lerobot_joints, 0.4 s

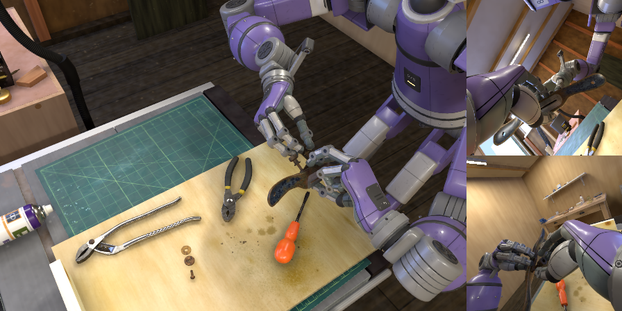R joints 98 38 -67 120 33 -31 107, 508 103 1065, -2 93 -36, 96 12 27, 21, tips 15 29 124, 24 65 126, 6 65 125, -10 40 66. L joints 69 24 9 87 116 -94 -72, 521 164 1052, 26 -84 -49, 25 54 -80, 24, tips 16 -29 124, 24 -66 125, 6 -70 125, -10 -43 55. Torso joints 356. Camera 892 459 1618, -37 -55 -75, -84 55 1
{"right_j1.pos": 97.8, "right_j2.pos": 37.5, "right_j3.pos": -67.3, "right_j4.pos": 119.9, "right_j5.pos": 32.9, "right_j6.pos": -31.3, "right_j7.pos": 106.8, "right_grip.pos": 22, "right_thumb_x.pos": 14.6, "right_thumb_y.pos": 28.5, "right_thumb_z.pos": 124.4, "right_index_x.pos": 23.8, "right_index_y.pos": 65.2, "right_index_z.pos": 125.6, "right_middle_x.pos": 5.8, "right_middle_y.pos": 64.8, "right_middle_z.pos": 125.1, "right_ring_x.pos": -9.9, "right_ring_y.pos": 40.4, "right_ring_z.pos": 65.5, "left_j1.pos": 69.5, "left_j2.pos": 24.2, "left_j3.pos": 9.0, "left_j4.pos": 86.8, "left_j5.pos": 116.4, "left_j6.pos": -93.9, "left_j7.pos": -71.9, "left_grip.pos": 25, "left_thumb_x.pos": 16.5, "left_thumb_y.pos": -29.2, "left_thumb_z.pos": 123.8, "left_index_x.pos": 24.2, "left_index_y.pos": -66.1, "left_index_z.pos": 124.7, "left_middle_x.pos": 6.4, "left_middle_y.pos": -70.4, "left_middle_z.pos": 124.8, "left_ring_x.pos": -10.0, "left_ring_y.pos": -43.0, "left_ring_z.pos": 55.3, "t1.pos": 356.0}

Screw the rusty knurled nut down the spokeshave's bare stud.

{"right_j1.pos": 98.5, "right_j2.pos": 36.6, "right_j3.pos": -74.0, "right_j4.pos": 101.5, "right_j5.pos": 10.8, "right_j6.pos": 18.5, "right_j7.pos": 84.1, "right_grip.pos": 22, "right_thumb_x.pos": 14.6, "right_thumb_y.pos": 28.4, "right_thumb_z.pos": 124.4, "right_index_x.pos": 23.6, "right_index_y.pos": 65.5, "right_index_z.pos": 125.7, "right_middle_x.pos": 5.8, "right_middle_y.pos": 64.7, "right_middle_z.pos": 125.2, "right_ring_x.pos": -9.9, "right_ring_y.pos": 40.4, "right_ring_z.pos": 65.5, "left_j1.pos": 69.4, "left_j2.pos": 24.2, "left_j3.pos": 9.0, "left_j4.pos": 86.8, "left_j5.pos": 116.4, "left_j6.pos": -93.9, "left_j7.pos": -71.9, "left_grip.pos": 9, "left_thumb_x.pos": 18.1, "left_thumb_y.pos": -52.2, "left_thumb_z.pos": 115.8, "left_index_x.pos": 22.3, "left_index_y.pos": -57.1, "left_index_z.pos": 122.0, "left_middle_x.pos": 6.0, "left_middle_y.pos": -54.3, "left_middle_z.pos": 117.6, "left_ring_x.pos": -9.9, "left_ring_y.pos": -42.2, "left_ring_z.pos": 55.8, "t1.pos": 356.4}
